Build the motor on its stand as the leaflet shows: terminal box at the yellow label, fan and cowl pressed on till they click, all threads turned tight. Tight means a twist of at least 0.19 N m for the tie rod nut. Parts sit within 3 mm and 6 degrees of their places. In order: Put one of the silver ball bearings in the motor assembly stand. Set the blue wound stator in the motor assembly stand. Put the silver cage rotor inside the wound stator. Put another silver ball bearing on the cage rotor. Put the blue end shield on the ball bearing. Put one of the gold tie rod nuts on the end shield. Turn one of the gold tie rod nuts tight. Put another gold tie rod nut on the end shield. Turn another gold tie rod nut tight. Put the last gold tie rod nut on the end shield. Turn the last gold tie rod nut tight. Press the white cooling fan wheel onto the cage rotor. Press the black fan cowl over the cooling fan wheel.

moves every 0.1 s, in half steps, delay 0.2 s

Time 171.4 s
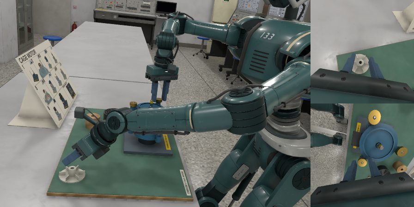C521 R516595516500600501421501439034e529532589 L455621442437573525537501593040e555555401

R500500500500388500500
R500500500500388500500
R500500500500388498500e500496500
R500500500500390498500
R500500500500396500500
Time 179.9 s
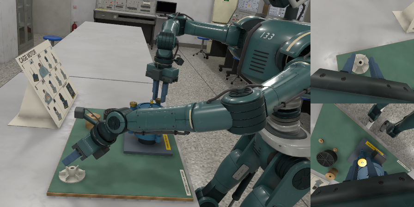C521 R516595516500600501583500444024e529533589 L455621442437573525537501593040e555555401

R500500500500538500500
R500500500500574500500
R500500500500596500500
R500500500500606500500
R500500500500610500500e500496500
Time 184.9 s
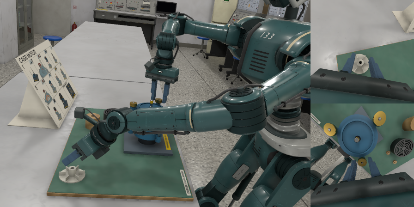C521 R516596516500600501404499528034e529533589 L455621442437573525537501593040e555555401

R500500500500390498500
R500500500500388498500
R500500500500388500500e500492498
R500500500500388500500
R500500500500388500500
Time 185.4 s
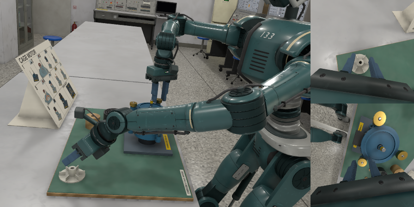C521 R516596516500600501427501431034e529533589 L455621442437573525537501593040e555555401

R500500500500388500500
R500500500500388500500
R500500500500390500500
R500500500500390500500
R500500500500396500500
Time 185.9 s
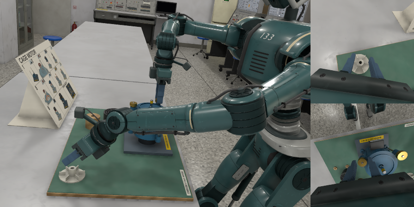C521 R516596516500600501523501403034e529533589 L455621442437573525537501593040e555556401

R500500500500410500500e500494500
R500500500500446500500
hold
hold
R500500500502500500500
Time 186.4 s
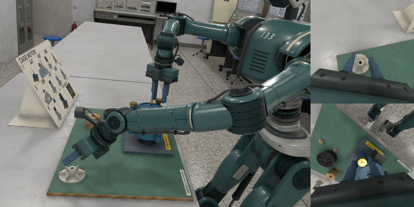C521 R516596516500600501583501444034e529533589 L455621442437573525537501593040e555555401

hold
hold
R500500500500500500477
hold
hold
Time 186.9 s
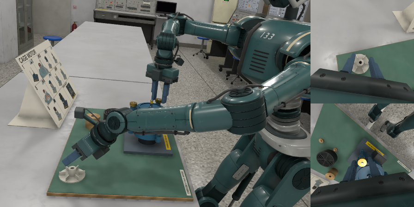C521 R516596516500600501583501444031e529533589 L455621442437573525537501593040e555555401

hold
R500500500500506500500
R500500500500532500500
R500500500498564500500
R500500500498590500500
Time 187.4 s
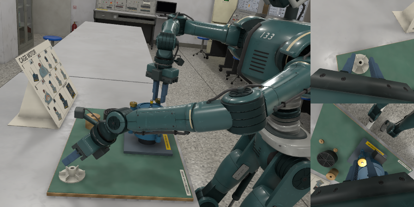C521 R516596516500600502580501440024e529533589 L455621442437573525537501593040e555555401

R500500500500604500500
R500500500500610500500
R500500500500612500500e500496500
R500500500500612500500
R500500500500612500500
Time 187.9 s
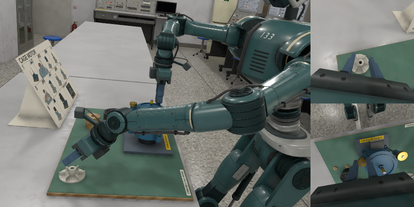C521 R516596516500600501504501400024e529534589 L455621442437573525537501593040e555555401

R500500500500610500500
R500500500500610500500e500496500
R500500500500612502500
R500500500500612502500
R500500500500612500500
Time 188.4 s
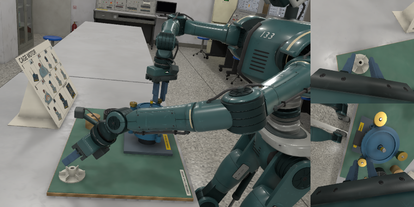C521 R516596516500600501416501446024e529533589 L455621442437573525537501593040e555555401

R500500500500612500500e500492498
R500500500500612500500
R500500500500612500500
R500500500500612500500
R500500500500612500500
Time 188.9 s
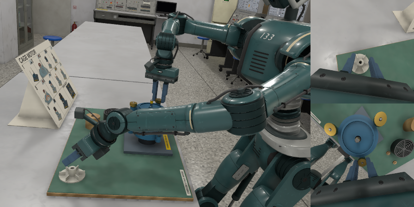C521 R516596516500600501411500546024e529532589 L455621442437573525537501593040e555556401

R500500500502612500500
R500500500502610500500
R500500500502612502500
R500500500502612502500e500492500
R500500500500612500500
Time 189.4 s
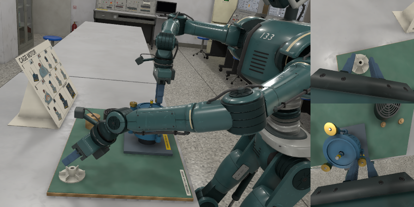C521 R516596516500600501495499600024e529533589 L455621442437573525537501593040e555556401

R500500500500610500500
R500500500500600500500
R500500500500584500500
R500500500500558500500
R500500500500536500500
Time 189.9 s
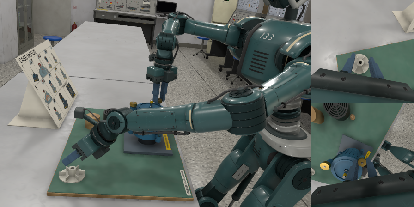C521 R516596516500600501579499561024e529532589 L455621442437573525537501593040e555556401

R500500500500520500500
R500500500500510500500
hold
hold
R500500500500514500500
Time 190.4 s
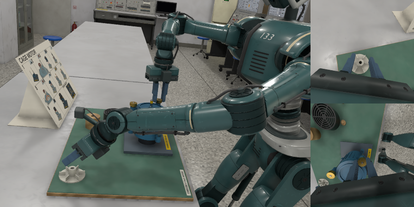C521 R516596516500600501592500539024e529532589 L455621442437573525537501593040e555556401

R500500500500528500500
R500500500500528500500
R500500500500520500500
R500500500500514500500
R500500500500510500500
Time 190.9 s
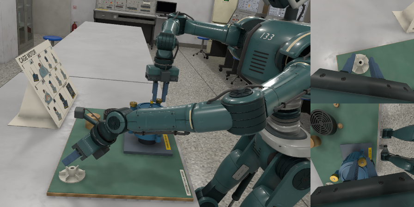C521 R516596516500600501597500525024e529532589 L455621442437573525537501593040e555556401

hold
R500500500500504500500
hold
hold
R500500500500502500517
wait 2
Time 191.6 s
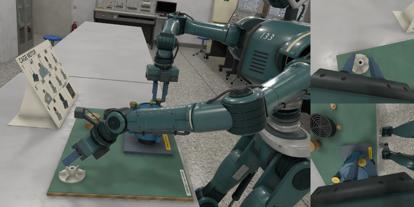C521 R516596516500600501598500520024e529532589 L455621442437573525537501593040e555556401

hold
hold
hold
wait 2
R500478502e502484502 L500494500500486500504
R496460504502498500500e502472500 L500490498500472500500
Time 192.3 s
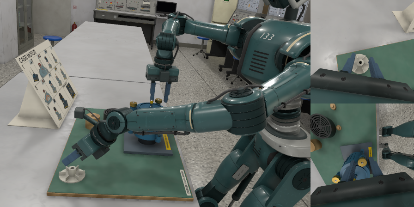C521 R516596516500600501598500519041e529532589 L455621442437573525537501593040e555556401

R483460512504490500500 L500496498500472500500
R466476525508476501500 L500508498500478500500
R444498541518452506500 L498508498500486500500e495502506
R431520552527428512500
R425534555530418519500 L500500500
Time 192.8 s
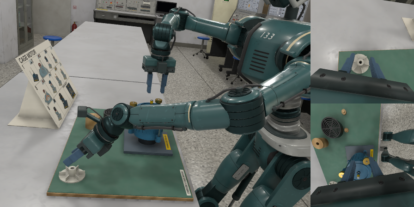C521 R508589521497600508593500538041e529527589 L455621442433573511517501599044e555555402

R421540555528414525500
R419546551524414528500e511502529
R419550547519414532500
R420552543513412535500
R426556537507414535500
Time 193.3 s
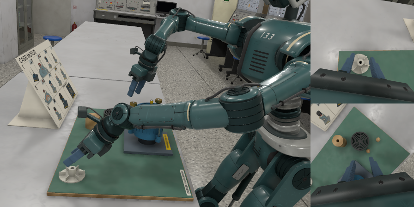C521 R489598533468593518546499589041e530528592 L455621442433573511516501599044e554555402

R441558531503432528500
R456556524500454520500
R473546514499474512500e507520511
R487532507e502512502
R496516500
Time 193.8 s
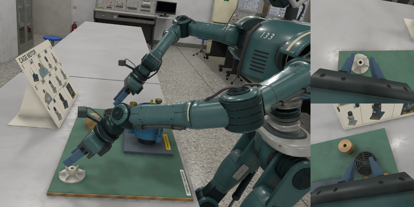C521 R472613542442581495488498599041e537536605 L455621442433573511517501599044e554555402

hold
hold
hold
L500518500
L500534500
L500538500
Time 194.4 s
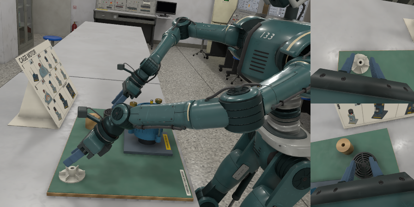C521 R471616542441580493486498599041e537538605 L455621442433573511517501599044e554555402

L502528500
L500514500
hold
hold
R500500500500498500500
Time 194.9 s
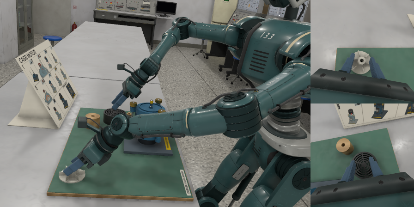C521 R471616542441580493486498599041e537538605 L455628442433573511517501599044e554559404

hold
R500500502500500500500
L500500500500500500465
hold
hold
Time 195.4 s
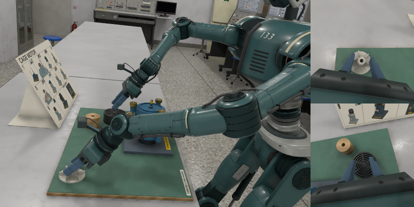C521 R471616543441580493485498599041e537538605 L455628442433573511517501599044e554559404

hold
hold
hold
hold
hold
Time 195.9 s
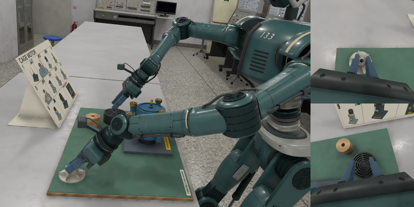C521 R471616543441580493485498599041e537538605 L455628442433573511517501599019e554559404

L502476502
L505450507
L518426520
L535414537e509458473
L545414552
L553424561
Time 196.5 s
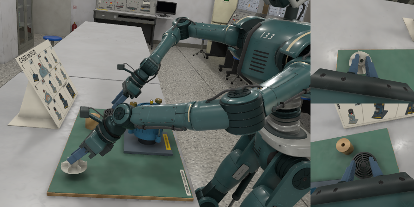C521 R471616543441580493485498599041e537538605 L456619444433573511517501599019e555555401

L558434568
L562438570
L564442574e489476507
L565446576
L567450576
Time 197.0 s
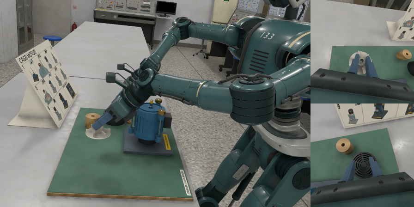C521 R471616543441580493485498599041e537538605 L471599460433573510516501599019e557547397

L567454576
L567456578
L569458581e466478547
L569464581
R500500500 L569472579
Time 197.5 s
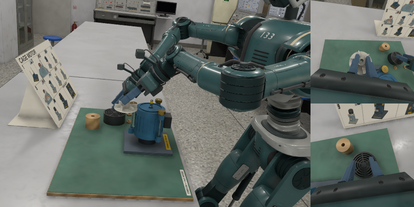C521 R471616543441580493485498599041e537538605 L489585480433573510517501599019e551543403

L562490570
L551508557
L531522537
L512526517
L504518504
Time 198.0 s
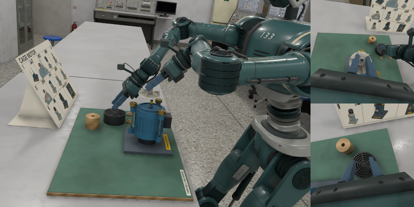C521 R471616543441580493485498599041e537538605 L507581501433573510517502599019e541542420

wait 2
L500500500
hold
L500504500
L500508500
L500508500
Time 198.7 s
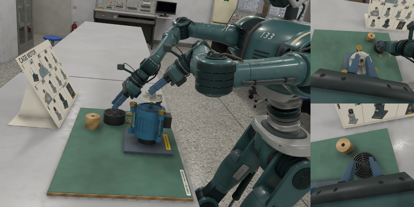C521 R471616543441580493485498599041e537538605 L508584502433573510517502599019e541543421

L500506500
L500506500
L500506500
hold
L500502500
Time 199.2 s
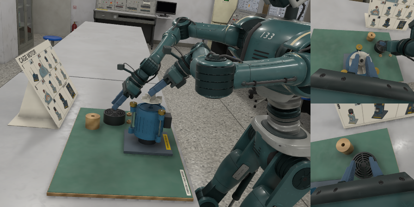C521 R471616543441580493485498599041e537538605 L508586502433573510517502599019e541544421

hold
hold
L500510500
L500520500e500504500
L500522500
L500518500
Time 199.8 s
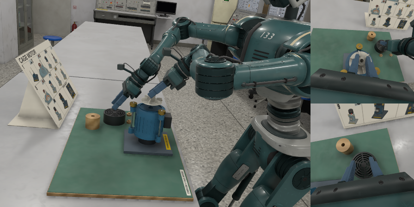C521 R471616543441580493485498599041e537538605 L508588502433573510517502599019e541545421

L500518500
L500516500
L500520498
L500526498
L500530498
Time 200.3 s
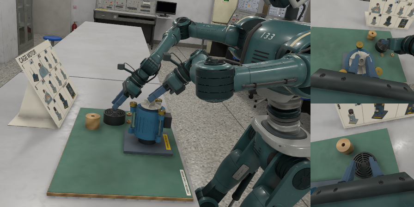C521 R471616543441580493485498599041e537538605 L508591502432572510517502599019e542547421

L500534498
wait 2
L500532498
hold
L500530498
L500522498
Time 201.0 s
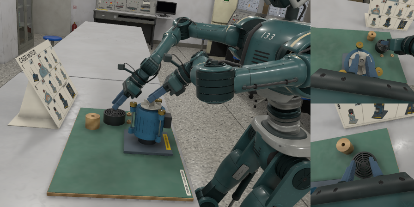C521 R471616543441580493485498599041e537538605 L507591502430571511516501599019e542548421

L500512498
L500506498
L500500498
L500498500
L500496500
L500494500
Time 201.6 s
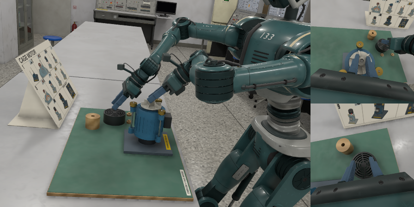C521 R471616543441580493485498599041e537538605 L508591502432573510517502599019e542547421

hold
hold
L502494500500500500525
hold
hold
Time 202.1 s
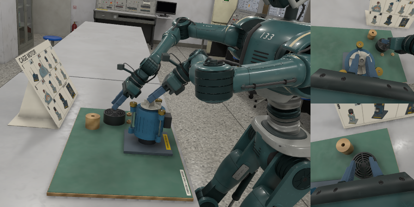C521 R471616543441580493485498599041e537538605 L507591502433573510517501599024e542547421

hold
hold
hold
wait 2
R500494500499500506540 L500480498
R502490500499500512540 L499458492
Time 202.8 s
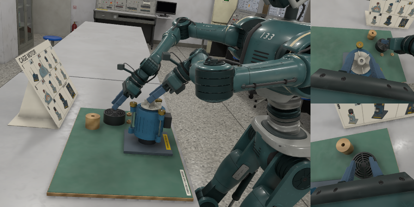C521 R471616543441580493485498599041e537538605 L508591502433573510517502599044e542547421

R502498500497500512540 L498446474
R500508498497500508540 L499448450500498500500e518464453
R500506498500500504540 L495458425500496498500e530468432
R500502498500500502540e500502500 L494472407498494496500e544478416
L495486399499494494500e556492411
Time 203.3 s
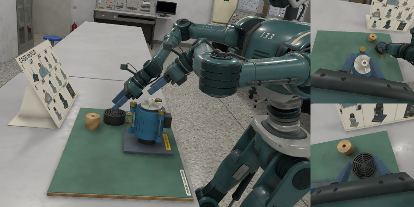C521 R471616542435575491485499599075e538540607 L507579494433574510516502599044e546539411

L495494397500494496500e566494412
L495506395500494496500e574502416
L494508395498494496500e577502425
L495512397499494494500e578502435
L497516397499496494500e582498441
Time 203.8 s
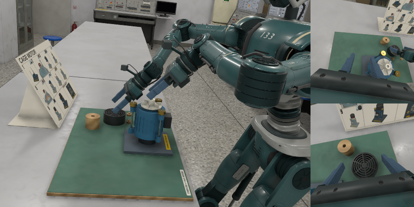C521 R471616542434575491486499599110e538540607 L506577469435576506511501599044e560538392

L495522399500496496500
L495530405500494496500
L495538421
L497542442
L499536466498498500500
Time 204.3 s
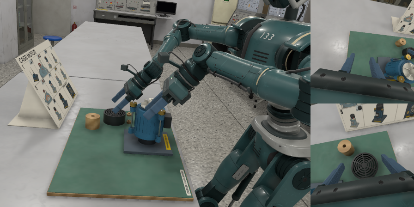C521 R471616542434575491486499599110e538540607 L505582442439579504506500600044e582539378

L499528486
L500516496
hold
L500500502
hold
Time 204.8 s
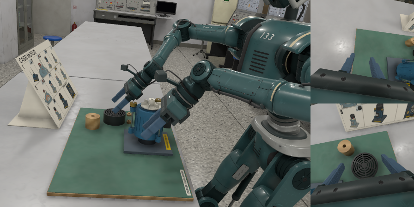C521 R471616542434575491486499599110e538540607 L505590433439579502505501600044e588541375

R500502502
R500516502
R498530502
R498536500 L500500500
R500536500
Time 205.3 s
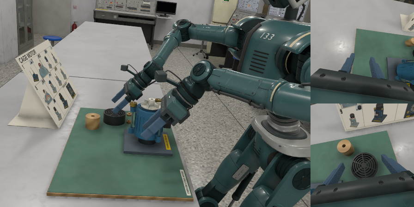C521 R471617543434575492486499599110e538541607 L505590434439579502505501600044e588541375

R500528500500498502500
R500520500e497504494
R500510500e497502494
hold
hold
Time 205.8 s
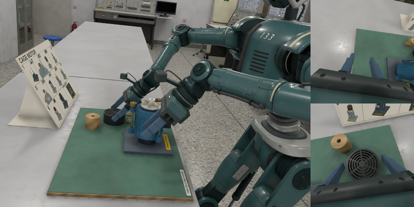C521 R471626543434575491485499599110e537546605 L505590434439579502505501600044e588541375

hold
R500500500500500500467
hold
hold
hold
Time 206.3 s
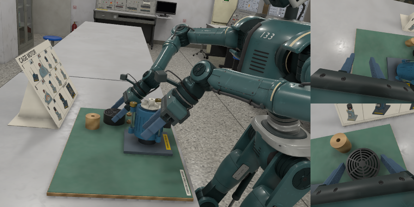C521 R471626543434574491485499599098e537546605 L505591434439579502505501600044e588541375

hold
hold
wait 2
R500478500
R502452498
R507424491
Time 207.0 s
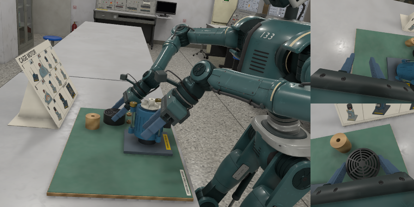C521 R471625543434574491485499599091e537545605 L505591434439579502505501600044e588541375

R516408479e501446508
R523404470
R532408461
R538414453
R543420446e488456477
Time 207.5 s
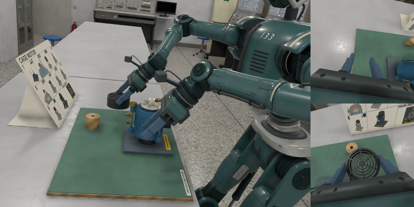C521 R475604538434575491485499599091e538535607 L505591434439579502505501600044e588541375

R548426440
R550430436
R552436434
R554442433500498500500
R559452429e478466436
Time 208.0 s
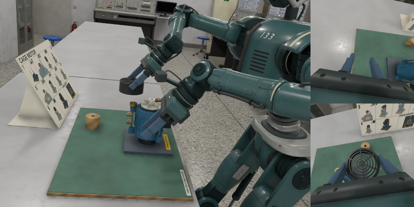C521 R488583522434574491485499599091e535525601 L505590434439579502505501600044e588541375

R559466429e478464428
R552492436e478484430
R541520449
R527546466
R516558481
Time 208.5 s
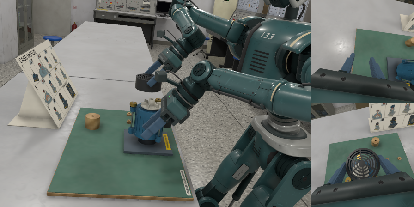C521 R504576504434574490484498599091e529518581 L505590433439579502505501600044e588541375

R507550491
R502534496
R502518500
hold
hold
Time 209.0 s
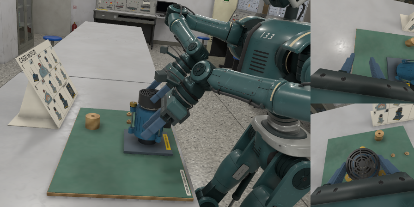C521 R506587501434574490484499599091e526524577 L505590434439579502505501600044e588541375

hold
R498512500
R498524500e499506490
R500524500e499506490
R500518500e499510494
R500522500
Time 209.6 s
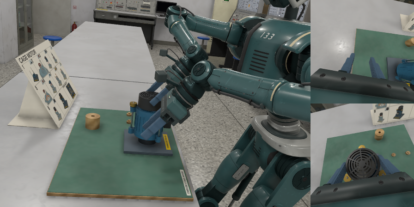C521 R506590501434574490484499599091e526525576 L505591434439579502505501600044e588541375

R500528500
R500532500502500496500
R500534500
R500536500
R500532500
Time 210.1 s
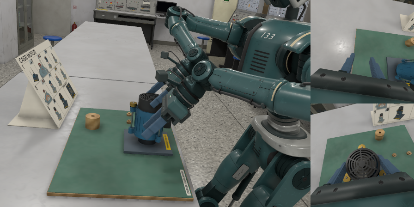C521 R506591501432572490484499599091e526526575 L505590434439579502505501600044e588541375

hold
hold
R500514500
R500508500
R500502500
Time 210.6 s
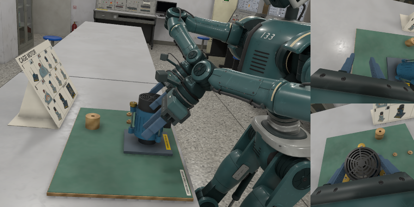C521 R506592501432573490484499599091e525527575 L505590434439579502505501600044e588541375

R500500500
R500496500
hold
R500494500
hold
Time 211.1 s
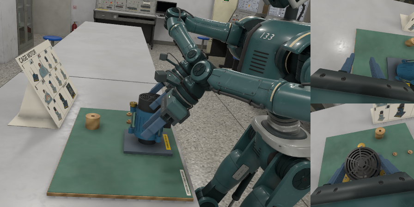C521 R506592501434574490484499599091e526527575 L505590434439579502505501600044e588541375

hold
R500494500502498500519
hold
R502500500502500498500
hold
hold
